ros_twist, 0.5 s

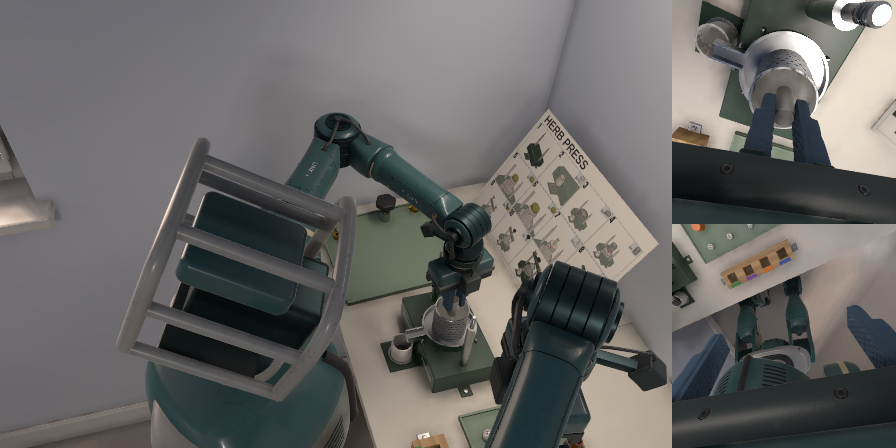R 327 -132 512, 0 0 -100, 0 -100 0, 110. L 378 296 149, 1 -1 -100, 94 35 1, 17. Base. Camera 121 -436 1151, 3 69 -73, 100 -6 -1

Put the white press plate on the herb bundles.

right_twist: {linear: {x: 0.000, y: 0.000, z: 0.000}, angular: {x: 0.00, y: 0.00, z: 0.00}}
right_gripper: {position: 0.110}
left_twist: {linear: {x: 0.000, y: 0.000, z: -0.001}, angular: {x: 0.00, y: 0.00, z: 0.00}}
left_gripper: {position: 0.032}
cmd_vel: {linear: {x: 0.000, y: 0.000}, angular: {z: 0.000}}
